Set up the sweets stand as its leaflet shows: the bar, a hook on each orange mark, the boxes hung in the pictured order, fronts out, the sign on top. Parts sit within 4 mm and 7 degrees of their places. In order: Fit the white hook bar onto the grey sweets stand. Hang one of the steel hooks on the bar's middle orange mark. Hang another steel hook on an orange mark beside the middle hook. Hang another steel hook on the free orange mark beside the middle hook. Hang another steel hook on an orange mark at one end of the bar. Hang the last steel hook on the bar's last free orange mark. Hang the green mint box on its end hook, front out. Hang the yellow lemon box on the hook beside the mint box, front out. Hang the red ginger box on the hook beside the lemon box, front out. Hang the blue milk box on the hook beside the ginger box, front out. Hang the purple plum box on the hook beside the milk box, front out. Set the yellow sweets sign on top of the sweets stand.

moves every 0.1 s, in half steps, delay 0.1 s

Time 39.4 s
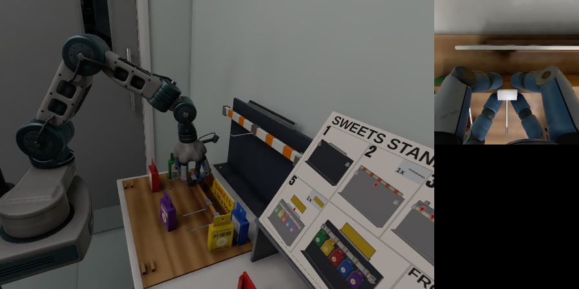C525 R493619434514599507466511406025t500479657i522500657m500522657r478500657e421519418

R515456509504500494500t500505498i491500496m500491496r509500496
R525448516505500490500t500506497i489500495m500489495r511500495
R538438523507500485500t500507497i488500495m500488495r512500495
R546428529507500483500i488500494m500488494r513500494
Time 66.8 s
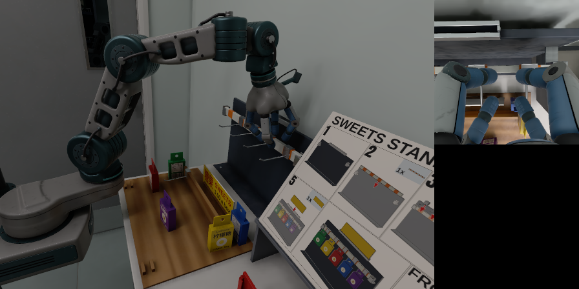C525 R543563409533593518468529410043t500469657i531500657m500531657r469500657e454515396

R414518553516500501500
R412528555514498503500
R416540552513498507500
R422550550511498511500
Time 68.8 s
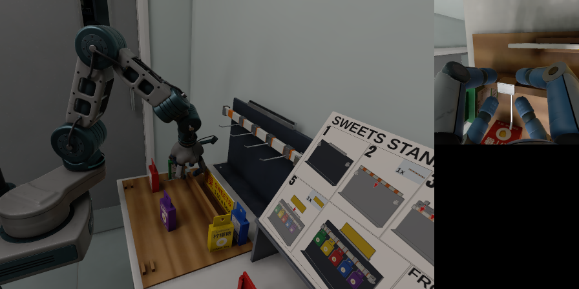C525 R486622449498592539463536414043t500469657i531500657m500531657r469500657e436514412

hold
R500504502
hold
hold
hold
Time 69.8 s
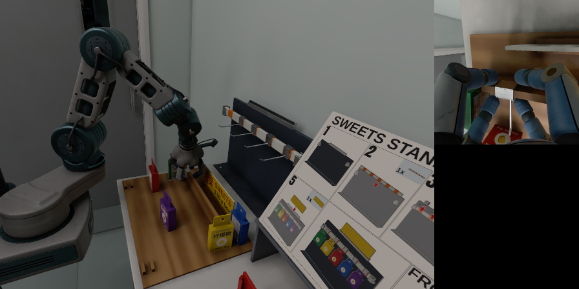C525 R486623449497592540463536414037t500472657i527500657m500528657r473500657e438515412

Rt500504500m500496500
Rt500504500m500496500
Rt500502499i495500498m500496499r505500498
Rt500506497i488500495m500491496r511500495
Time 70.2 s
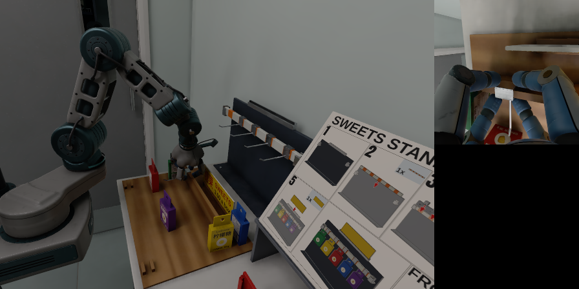C525 R486623449497592540463536414029t500476658i524500658m500524657r477500658e438515412

R500500498t500508496i485500493m500489494r514500493
R503500492r512500494
R509498483
R510498477i486500493
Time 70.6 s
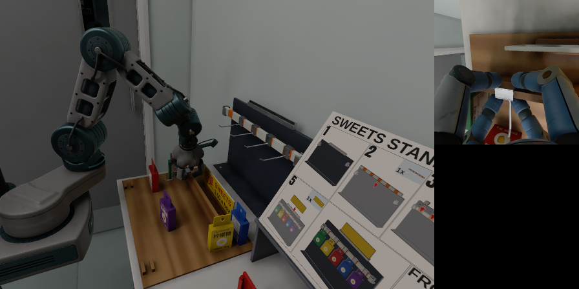C525 R486624448497592540463536414025t500477656i522500657m500521655r479500656e439515412

R510500477i485500493m500490496r513500494
R508500479t500507497
R508500479t500506498i489500495m500492497r510500496
Rt500502499i496500498m500497498r503500498
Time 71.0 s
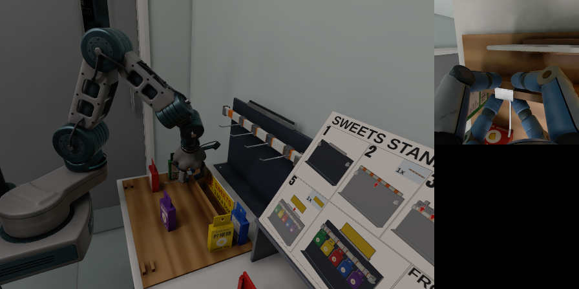C525 R488623443497592540463536414025t500478656i522500657m500521656r479500656e440515409

R502500496t500499500i501500500m500501500r499500500
Rt500497500i503500500m500503500r497500500
hold
hold
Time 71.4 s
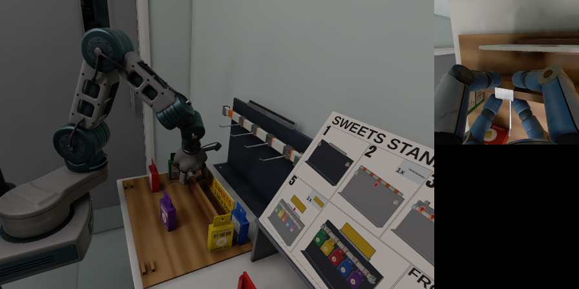C525 R489623442497592540463536414029t500475656i525500657m500523656r477500657e440515409

R500500500498500498500
R500500502490502495500
R498498502479502490500t500499500i502500500m500502500r497500500
R498498504475500486500t500498501m500503501r497500501
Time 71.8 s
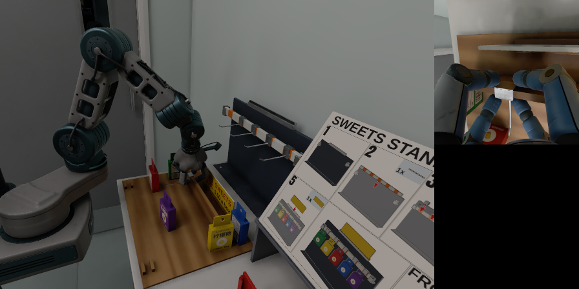C525 R489624442500594535463532413031t500474656i526500657m500524656r476500656e436514412

R498498504473500486500t500498501r497500501
R498498504473500486500m500502502r498500501
R498498504475500486500t500499500i501500500m500502501
R498498502483500491500r499500500
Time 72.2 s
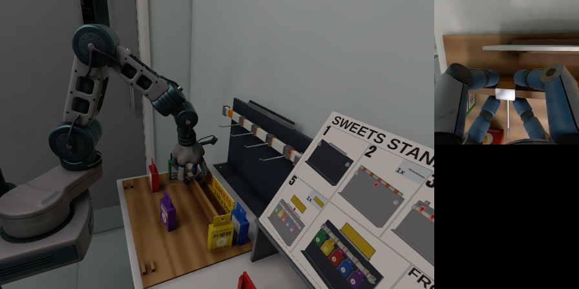C525 R489623442509598517466519408036t500472657i528500657m500527657r473500657e429513417

hold
hold
hold
Rt500504500i496500500m500495500r505500500
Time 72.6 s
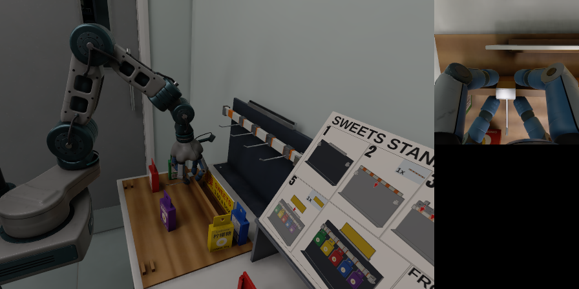C525 R489623442512599512466515407038t500472657i528500657m500528657r472500657e428513418

hold
Rt500504500i496500500m500495500r505500500
Rt500501500i499500500m500499500r501500500
Rt500503499i495500498m500494498r505500498
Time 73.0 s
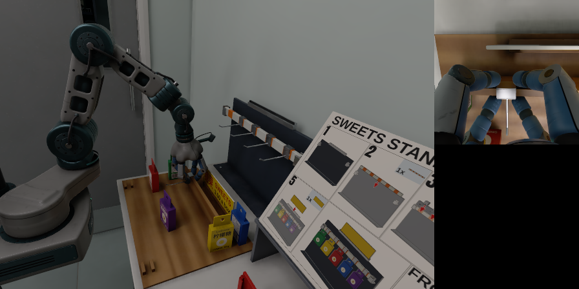C525 R489623442512599512466515407026t500477657i523500657m500522657r478500657e428513418

Rt500507497i489500495m500489495r511500495
Rt500511495i484500493m500484492r516500492
hold
Rt500509496
Rr514500494
Rm500487494
R500498500
R500484500
R500470500
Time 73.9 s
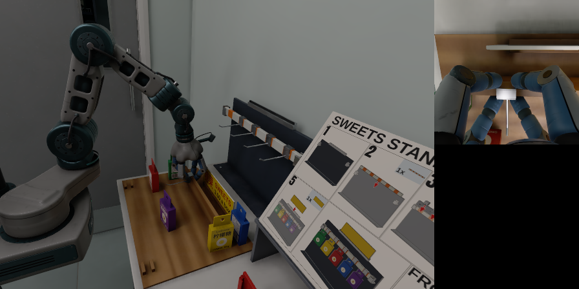C525 R489622442512599512466515407024t500478656i522500656m500521656r479500656e427513418

R500462500
R500460502
R502456506500500496500
R505448512502500494500
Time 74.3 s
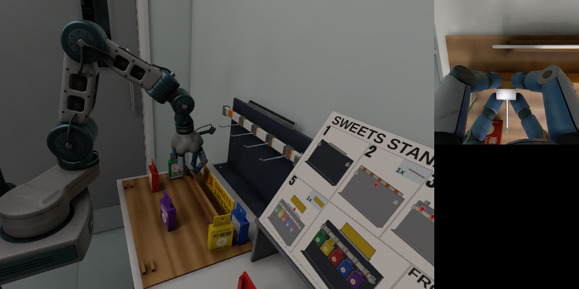C525 R489613443513598512466516407024t500478656i522500656m500521656r479500656e422512417

R507432518505500490500
R510418521507500487500
R510408523507500487500
R512406527505502488500
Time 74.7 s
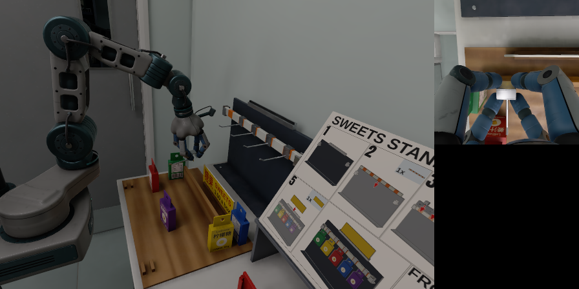C525 R491596448522596516468523408024t500478656i522500656m500521656r479500656e413510415

R520410533505502488500
R529416540505500490500
R541424545e527502516
R552432550
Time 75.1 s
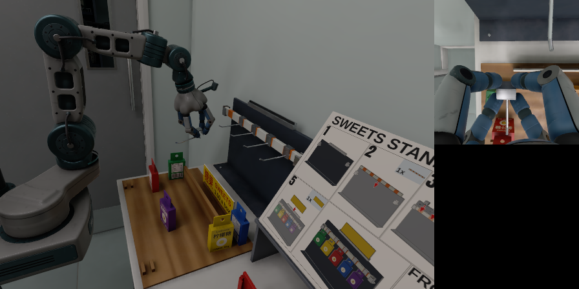C525 R497578456529594519469528409024t500478656i522500656m500521656r479500656e413510415

R558442556
R565450559498500502500
R564460557498500504500
R560470554498498504500
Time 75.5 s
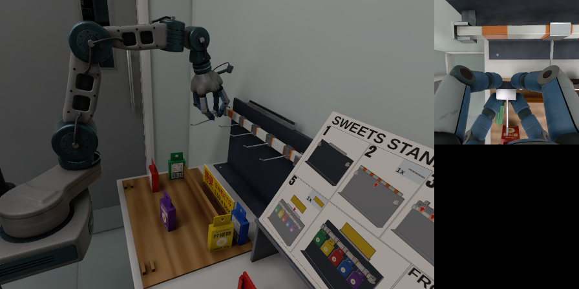C525 R510567468527595517468525409024t500478656i522500656m500521656r479500656e430513422

R549480540498498504500
R534490530
R519496517
hold
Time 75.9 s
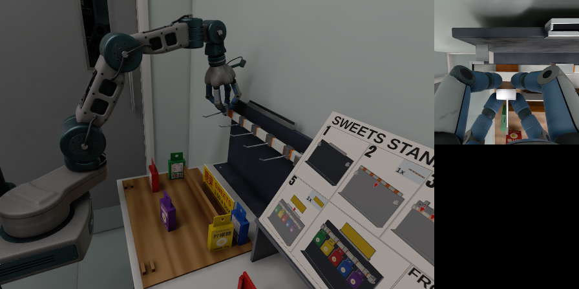C525 R518564475524596516468524408024t500478656i522500656m500521656r479500656e442518427

hold
hold
R514498503
R527498508502502502500
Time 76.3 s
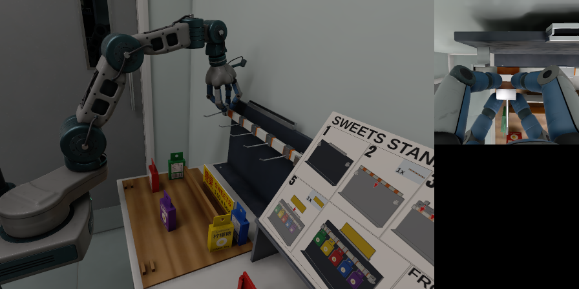C525 R519563475525595517469524408024t500478656i522500656m500521656r479500656e443518427

R529502510
R523502508
R517500509
R517500509
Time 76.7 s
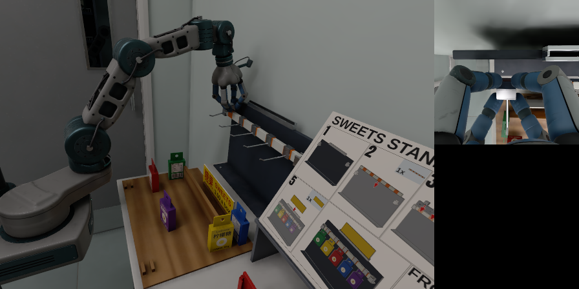C525 R523564477524596517468524408024t500478656i522500656m500521656r479500656e450521428

R517500507
hold
hold
R510504503
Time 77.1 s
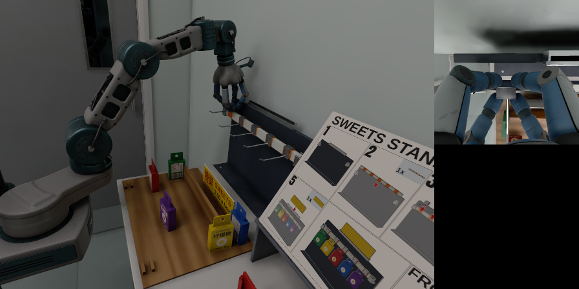C525 R524564477523596516467523408024t500478656i522500657m500521656r479500656e452522428

R510508503
R510512501504500496500
R508516501
R506518504
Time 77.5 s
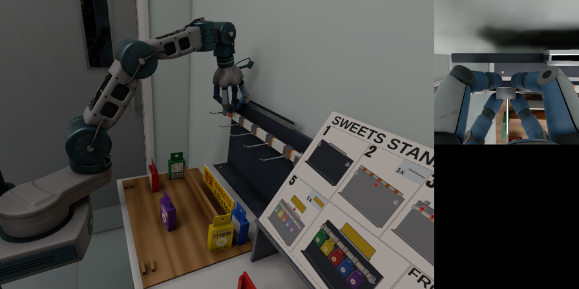C525 R524565477524596517468525409024t500478656i522500657m500521656r479500656e450521428

R504522504502500496500
R504522502502500494500e475502510
R502520500i485499492r514499493
R504516500
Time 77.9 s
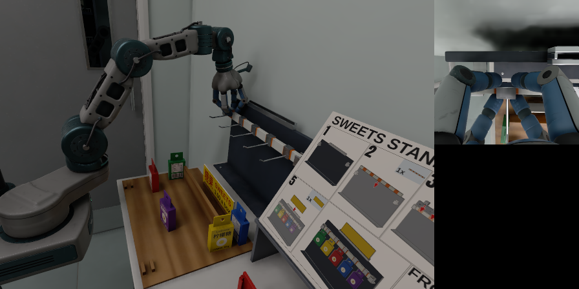C525 R524569477525595518468526409024t500478656i522500657m500520656r480500656e447521429

Rt500507497i489499494m500491496r510499495
R504502500t500502499i496500498m500497499r504500499
Rt500499500i501500500m500501500r499500500
R502500500t500497500i503500500m500503500r497500500
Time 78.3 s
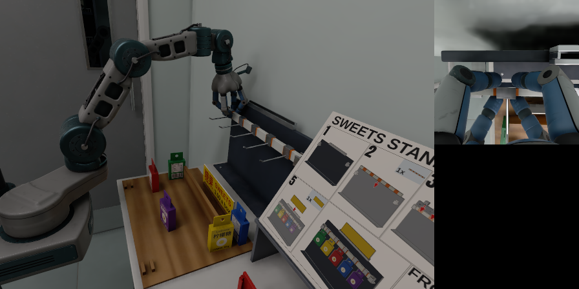C525 R524570477526595518468526409026t500476657i523500657m500522656r478500656e446521429

Rt500495500i505500500m500505500r495500500
hold
Rt500498500i502500500
Rt500499500i502500500m500503500r497500500
